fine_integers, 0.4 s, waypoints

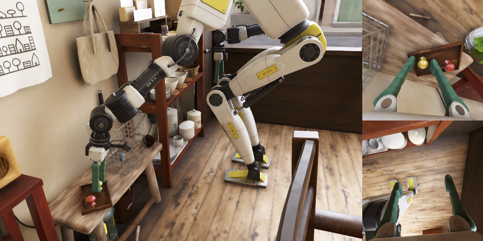R 249 -260 465, 0 0 -100, 0 -100 0, 124. L 446 731 340, 15 12 -98, -34 94 6, 44. Camera -148 1371 951, 34 -84 -42, -93 -36 -4
24891,-25952,46511,-31400,0,39,12400,44631,73116,33993,-5043,29238,1371,4420

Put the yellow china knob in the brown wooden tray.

24893,-25955,46512,-31401,-1,39,12400,44666,73141,39415,-4891,29403,1750,5620
